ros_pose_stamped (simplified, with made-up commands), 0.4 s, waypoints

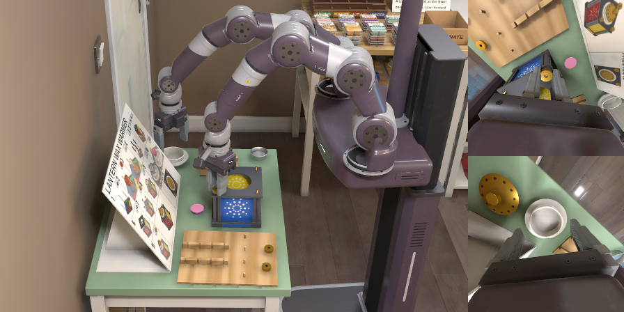R 566 -213 70, 0 0 -100, -74 -67 0, 92. L 447 112 130, 0 0 -100, 70 -71 0, 23. Base. Camera 552 1551 1213, -9 -82 -56, -100 9 1
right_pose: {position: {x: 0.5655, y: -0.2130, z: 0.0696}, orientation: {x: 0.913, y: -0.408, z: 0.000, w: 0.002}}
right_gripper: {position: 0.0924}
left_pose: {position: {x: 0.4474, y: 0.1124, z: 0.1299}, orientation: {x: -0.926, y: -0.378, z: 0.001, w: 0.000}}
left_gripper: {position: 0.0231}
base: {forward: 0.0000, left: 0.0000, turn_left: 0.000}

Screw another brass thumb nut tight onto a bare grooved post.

right_pose: {position: {x: 0.5653, y: -0.2133, z: 0.0697}, orientation: {x: 0.913, y: -0.408, z: 0.000, w: 0.002}}
left_pose: {position: {x: 0.4469, y: 0.1128, z: 0.1300}, orientation: {x: -0.927, y: -0.375, z: 0.002, w: 0.001}}
left_gripper: {position: 0.0341}
